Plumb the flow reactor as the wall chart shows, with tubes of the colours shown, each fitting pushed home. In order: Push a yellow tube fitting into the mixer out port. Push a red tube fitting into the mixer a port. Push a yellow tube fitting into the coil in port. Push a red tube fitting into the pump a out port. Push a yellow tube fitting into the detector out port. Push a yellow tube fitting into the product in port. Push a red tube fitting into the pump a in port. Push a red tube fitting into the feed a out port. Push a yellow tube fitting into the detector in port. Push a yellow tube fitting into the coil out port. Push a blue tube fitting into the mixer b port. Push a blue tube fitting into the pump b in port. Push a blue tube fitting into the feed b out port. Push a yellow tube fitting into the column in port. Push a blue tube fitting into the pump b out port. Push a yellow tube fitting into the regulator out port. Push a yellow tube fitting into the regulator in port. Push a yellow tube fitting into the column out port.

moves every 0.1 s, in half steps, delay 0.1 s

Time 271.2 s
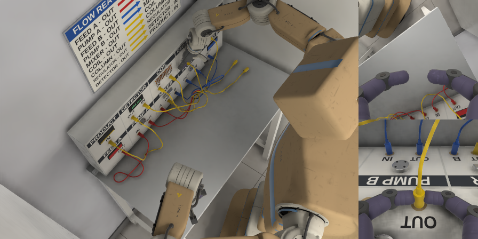C560 R481808493474594523435500424006t500489627i500512629e549721478 L481792340495599513406500467022t500520630i500481631e474707282

hold
hold
R498494502t500509495i500484491
R502492498t500500499i500499500
R505486495t500498500i500501500
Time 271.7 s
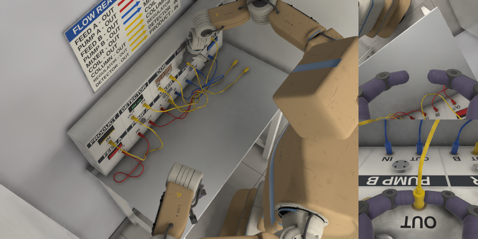C560 R481808493474594523435500424007t500489627i500512629e549721479 L481792340495599513406500467022t500520630i500481631e474707282

R509476494t500496500i500503500
R518460489500502500500t500495501i500505500
R535452487500506500500t500495501i500505500
R562454488502516500500t500497502i500504501
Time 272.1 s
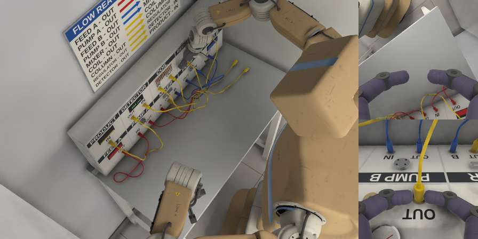C560 R482804492473594523435500424014t500484628i500515630e551719480 L481792341495599513406500466022t500520630i500481631e474707282

R583460494502528500500t500498501e544476525
R598474501502536502500t500499501e550480526
R604490508502540500500e547480521
R603504516502538500500
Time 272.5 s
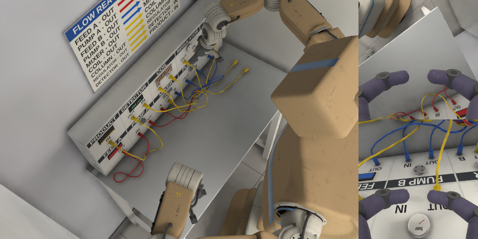C560 R497797491476593529423500436021t500481629i500519631e562714486 L481792340495599513406500467022t500520630i500481631e474707282

R599516526504538501500
R595526535504540501500
R588534542502540500500
R582540549502538500500
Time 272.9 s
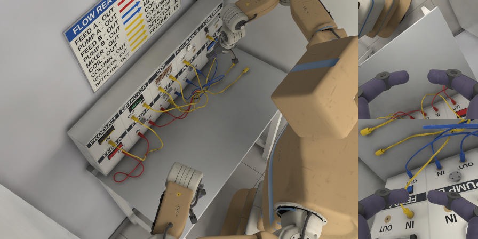C560 R519801498485592537407500463021t500481630i500519631e575716491 L481792341495599513406500467022t500520630i500481631e474707282

R575548552504538499500
R565556552504538499500
R555566550504538501500
R540576547504538501500
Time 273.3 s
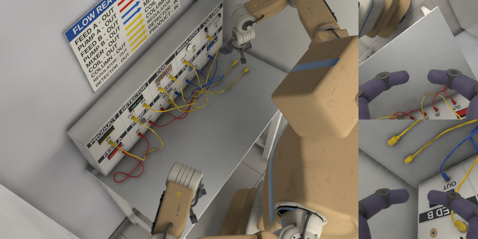C560 R532810507494591541401500486021t500481630i500519631e580720493 L481792341495599513406500467022t500520630i500481631e474707282

R526586544504538501500
R509588536506536501500
R502586531504534499500
R497570524504526501500
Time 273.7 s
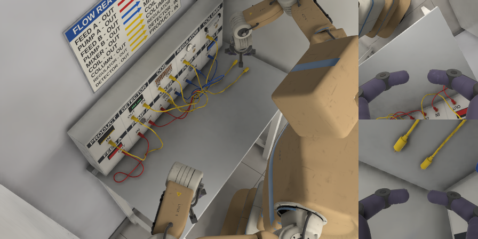C560 R538830518507590544401500516021t500481630i500519631e572732490 L481792341495599513406500467022t500520630i500481631e474707282

R497552516502518500500
R498528508
hold
R501496496502500502500
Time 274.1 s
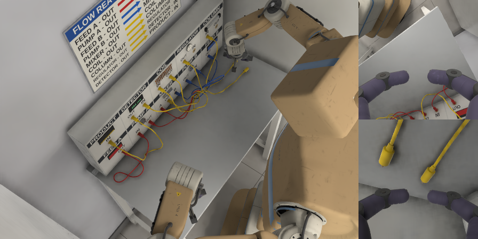C560 R538840522513589543404501527021t500481630i500519631e567738487 L481792341495599513406500467022t500520630i500481631e474707282

hold
hold
hold
hold
R500494498
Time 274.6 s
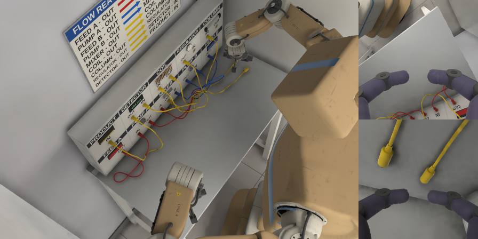C560 R538840521512589544404500527021t500481630i500519631e568738487 L481792341495599513406500467022t500520630i500481631e474707282

hold
hold
R501496496
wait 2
R492524500e471518482
R483548503
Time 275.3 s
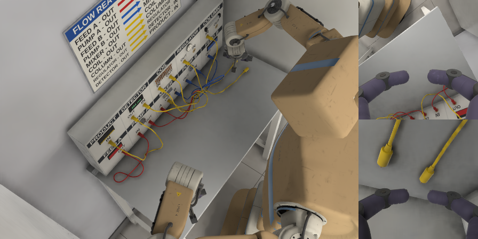C560 R538840521512589544404500527021t500481630i500519631e568738487 L481792341495599513406500467022t500520630i500481631e474707282

R483550505
R491534502
R498516500
R500502498
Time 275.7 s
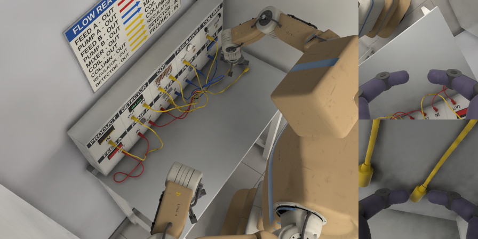C560 R535849523512589544404500527021t500481630i500519631e561745482 L481792341495599513406500466022t500520630i500481631e474707282

hold
hold
Rt500505501i500496501
hold
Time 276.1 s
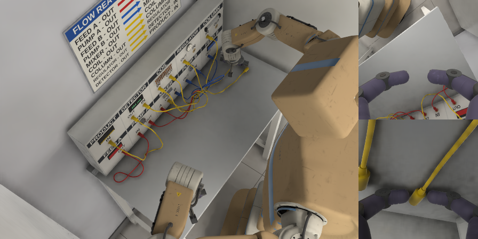C560 R534850523512589544404500527019t500482630i500518630e561746481 L481792341495599513406500467022t500520630i500481631e474707282

Ri500495500
Rt500503500i500495500
Rt500498500i500499500
Rt500506496i500488493
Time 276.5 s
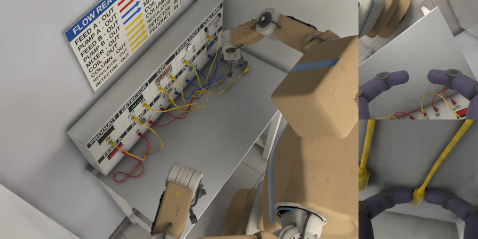C560 R534849523512589544404499527012t500486630i500514631e561745481 L481792341495599513406500467022t500520630i500481631e474707282

Rt500513490i500478484
Rt500519487i500472478
Rt500515490i500479486
Rt500514492i500482490
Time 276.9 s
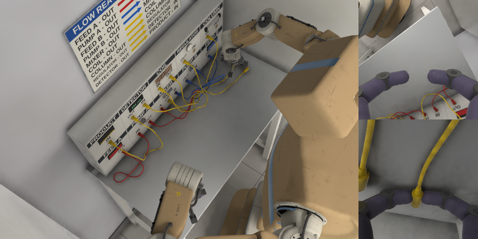C560 R534850523512589544404500527008t500486629i500511628e561746481 L481792341495599513406500467022t500520630i500481631e474707282

Rt500510494i500487494
Rt500509495i500488495
hold
hold
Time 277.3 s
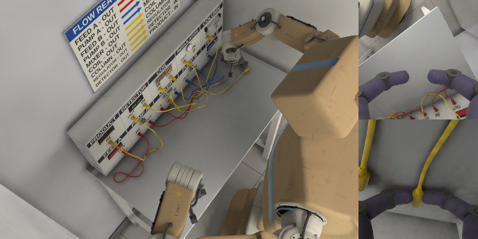C560 R534850523512589544404500527008t500487629i500511629e561746481 L481792341495599513406500467022t500520630i500481631e474707282

R503488496t500512493i500483491
R503478494t500509495i500488494
R502460492500496500500
R502446488500488500500
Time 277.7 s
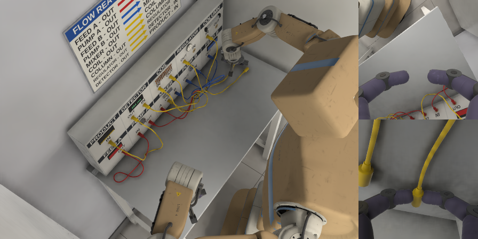C560 R534846522511589544403500526007t500487629i500511629e563743483 L481792341495599513406500467022t500520630i500481631e474707282

R500426480500472500500
R496416471500458500500t500511493i500485492
R487408461500450500500t500513491i500482489e549432530
R479414453500448500500t500515489i500479486
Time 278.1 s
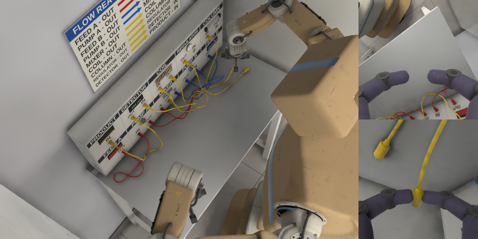C560 R533830517499589545400499500007t500487629i500511629e573730490 L481792341495599513406500467022t500520630i500481631e474707282

R466422444500448500500t500517488i500477484
R457430439500446498500t500519486i500474481
R451440437500448498500t500519485i500473480
R443444438500448500500t500521485i500471479
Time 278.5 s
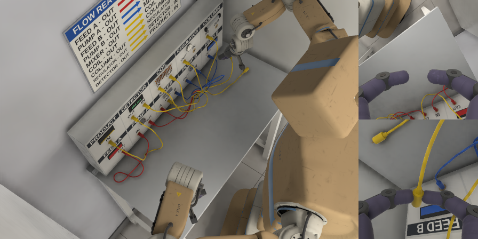C560 R526818507485589543405500467007t500487629i500511629e577724492 L481792341495599513406500467022t500520630i500481631e474707282

R433450448500448500500t500521484
R422458462500448500500t500520485i500472480
R419474488500450500500t500518487i500474483
R419486509500454502500t500514490i500479487e477492493
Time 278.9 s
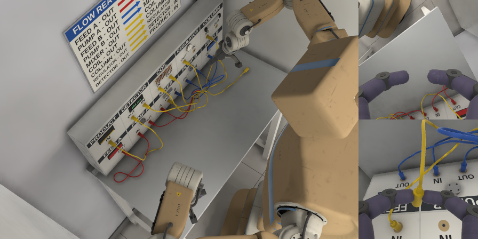C560 R509809498469589533426500432007t500488630i500511630e575719492 L481792341495599513406500467022t500520630i500481631e474707282

R435496520500466502500t500511492i500484491
R451498519500480502500t500513490i500481488
R476500509500492500500t500515489i500478486
Ri500479486
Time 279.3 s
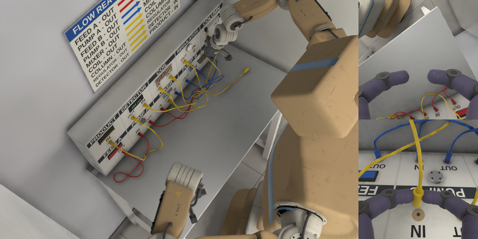C560 R498809502464589527439500421007t500488630i500511630e570719490 L481792341495599513406500467022t500520630i500481631e474707282

Rt500512492i500484491
Rt500510493i500486493
hold
R502496498
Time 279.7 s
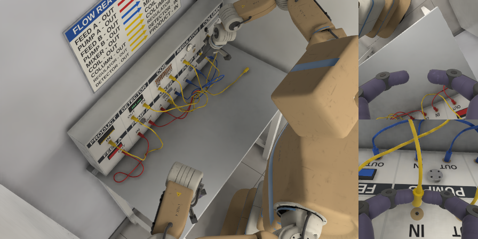C560 R498809501464589528439500421007t500487630i500511630e570719490 L481792341495599513406500467022t500520630i500481631e474707282

R498494502497494495500
R490488508492486488500
R484486511490484488500
R484490509493490493500
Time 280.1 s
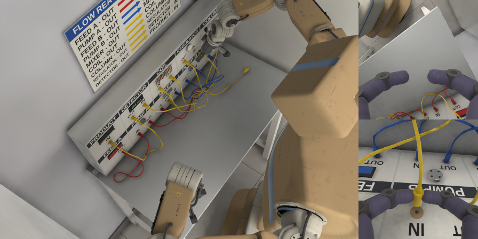C560 R496808503467592522444500417007t500487630i500511630e569718490 L481792341495599513406500467022t500520630i500481631e474707282

R486494508
R486494508
R491494506
Rt500512492i500484491
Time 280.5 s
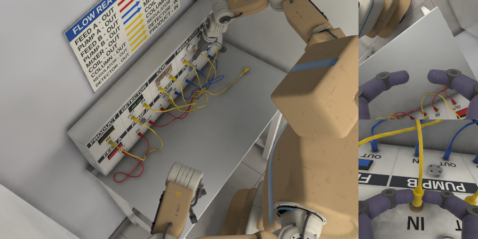C560 R493807505469593519446499416007t500487630i500511630e565718488 L481792341495599513406500467022t500520630i500481631e474707282

R495496503t500514490i500481488
Rt500515489i500478486
Rt500517487i500475483
Rt500520485i500472479
R495496503t500521483i500471477
